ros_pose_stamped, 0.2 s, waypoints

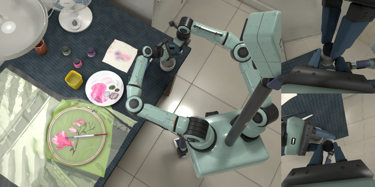R 415 115 148, 0 0 -100, 61 -80 0, 35. L 415 115 101, 6 -91 -41, -100 -7 0, 45. Camera -339 534 1661, 33 -9 -94, -22 -97 2
right_pose: {position: {x: 0.4146, y: 0.1146, z: 0.1477}, orientation: {x: 0.948, y: 0.319, z: 0.000, w: 0.001}}
right_gripper: {position: 0.0352}
left_pose: {position: {x: 0.4152, y: 0.1146, z: 0.1011}, orientation: {x: 0.614, y: -0.572, z: 0.397, w: 0.371}}
left_gripper: {position: 0.0447}

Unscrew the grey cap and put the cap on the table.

right_pose: {position: {x: 0.4146, y: 0.1146, z: 0.1607}, orientation: {x: 0.948, y: 0.319, z: 0.000, w: 0.001}}
right_gripper: {position: 0.0000}
left_pose: {position: {x: 0.4152, y: 0.1146, z: 0.1013}, orientation: {x: 0.614, y: -0.572, z: 0.397, w: 0.371}}
left_gripper: {position: 0.0347}
